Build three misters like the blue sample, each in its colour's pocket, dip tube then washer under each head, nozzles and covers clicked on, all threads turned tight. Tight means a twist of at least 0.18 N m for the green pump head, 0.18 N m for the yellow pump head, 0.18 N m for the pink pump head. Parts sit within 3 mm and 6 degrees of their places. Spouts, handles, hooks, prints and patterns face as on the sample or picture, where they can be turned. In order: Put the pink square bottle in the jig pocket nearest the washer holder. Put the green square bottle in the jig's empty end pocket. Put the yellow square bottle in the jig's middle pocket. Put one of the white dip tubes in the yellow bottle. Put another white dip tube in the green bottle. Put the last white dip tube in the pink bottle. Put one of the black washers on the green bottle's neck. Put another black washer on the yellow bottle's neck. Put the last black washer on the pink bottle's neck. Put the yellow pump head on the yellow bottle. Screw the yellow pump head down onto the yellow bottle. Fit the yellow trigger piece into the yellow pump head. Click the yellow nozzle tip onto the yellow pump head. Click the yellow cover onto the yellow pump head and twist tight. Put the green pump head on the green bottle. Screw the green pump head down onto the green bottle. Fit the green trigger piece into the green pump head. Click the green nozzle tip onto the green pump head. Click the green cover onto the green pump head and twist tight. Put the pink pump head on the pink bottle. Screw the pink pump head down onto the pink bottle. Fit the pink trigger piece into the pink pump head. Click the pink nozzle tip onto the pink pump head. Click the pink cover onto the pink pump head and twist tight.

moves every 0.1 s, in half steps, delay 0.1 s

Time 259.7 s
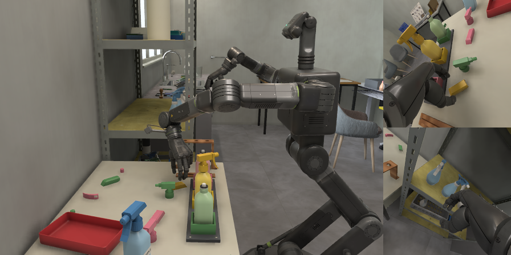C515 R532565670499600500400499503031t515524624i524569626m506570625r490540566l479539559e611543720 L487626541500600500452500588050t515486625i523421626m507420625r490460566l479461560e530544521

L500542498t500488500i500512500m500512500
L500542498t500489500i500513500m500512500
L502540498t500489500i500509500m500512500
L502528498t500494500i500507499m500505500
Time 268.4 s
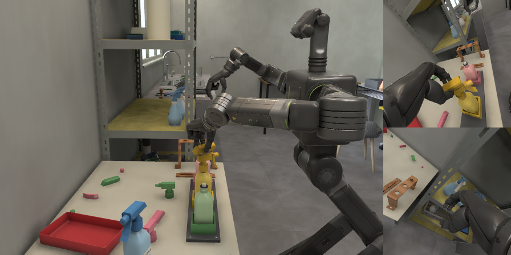C515 R531564638499600500400499503031t515524624i524569626m506570625r490540566l479539559e610543689 L510583502496596529549527417019t515471624i524437626m506437625r490457556l478458551e582539419

L502512500504494502500
L500510500504494502500
L498510500
L500510498
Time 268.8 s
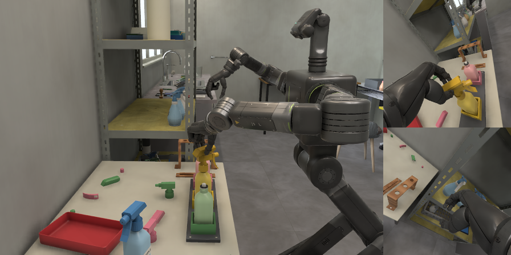C515 R531564638499600500400499503031t515524624i524569626m506570625r490540566l479539559e610543689 L510585502494595531552530420019t515471624i524437626m506437625r490457556l478458551e583540418

L500506500
L498502502
L498500506
L498500508
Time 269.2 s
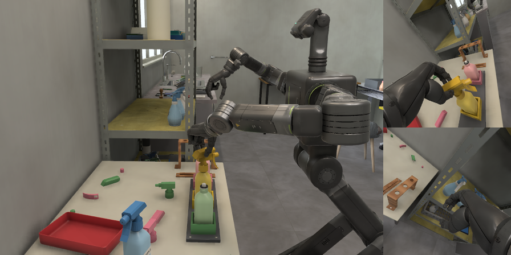C515 R531564638499600500400499503031t515524624i524569626m506570625r490540566l479539559e610543689 L510587502494595531552530420019t515471624i524437626m506437625r490457556l478458551e583540418

L498500508496500496500
L498502506490500494500
L496504504484498495500
L496508506480498497500
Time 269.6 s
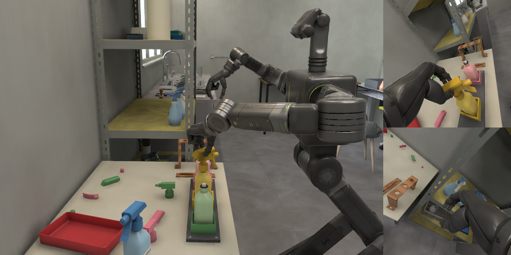C515 R531564638499600500400499503031t515524624i524569626m506570625r490540566l479539559e610543689 L510587503496596527552525419019t515471624i524437626m506437625r490457556l478458551e580538420

L500500500502500500500
hold
hold
Lt503472489i497516494m500512495
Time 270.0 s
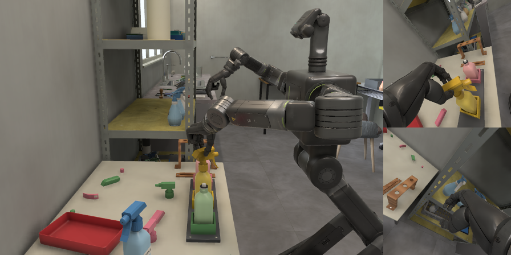C515 R531564638499600500400499503031t515524624i524569626m506570625r490540566l479539559e610543689 L510587503496596527553525419019t515471624i524438626m506437624r490457556l478458551e580539419

hold
hold
L500488500
L500480498
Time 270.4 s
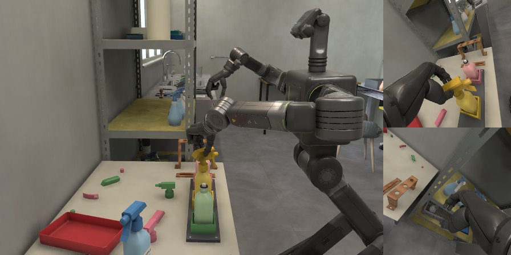C515 R531564638499600500400499503031t515524624i524569626m506570625r490540566l479539559e610543689 L510587503496596527553525419019t515471624i524438626m507437624r490457556l478458551e580539419

L500480498
L500488500
hold
L498496500
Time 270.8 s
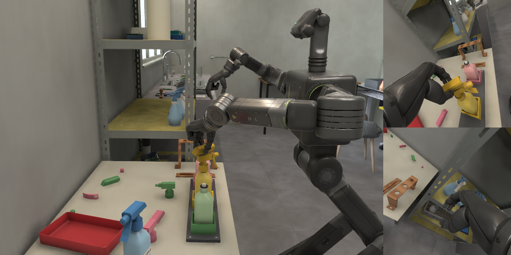C515 R531564638499600500400499503031t515524624i524569626m506570625r490540566l479539559e610543689 L510584503496596527553525419019t515471624i524438626m507437625r490457556l478458551e581538419

hold
hold
hold
L502502498502502502500
L502504494506506504500
